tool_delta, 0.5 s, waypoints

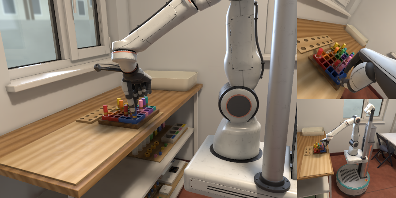R -79 326 1055, 2 100 8, 18 -8 98, 10, tips 21 44 177, 22 88 178, 9 62 100, -14 58 89, -31 56 80. Base. Camera 426, -1 27 96, 100 5 0

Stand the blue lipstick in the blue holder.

R509474442505501500520t500486500i500514500m498499505r500499506l500500504 B500500500
